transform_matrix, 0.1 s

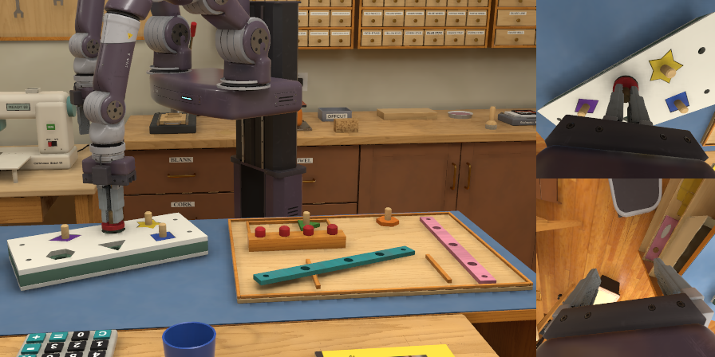R 324 -133 167, 0 0 -100, 0 100 0, 94. L 446 269 74, 0 0 -100, -68 74 0, 13. Base. Camera 925 1455 501, -57 -77 -27, -80 60 0
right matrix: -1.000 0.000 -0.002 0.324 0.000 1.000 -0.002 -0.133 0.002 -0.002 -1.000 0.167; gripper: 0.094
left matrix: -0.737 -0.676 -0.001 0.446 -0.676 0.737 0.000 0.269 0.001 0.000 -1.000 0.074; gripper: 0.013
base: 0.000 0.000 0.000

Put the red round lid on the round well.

right matrix: -1.000 0.000 -0.001 0.324 0.000 1.000 -0.001 -0.133 0.001 -0.001 -1.000 0.167
left matrix: -0.737 -0.676 -0.001 0.446 -0.676 0.737 0.000 0.270 0.001 0.001 -1.000 0.072; gripper: 0.000
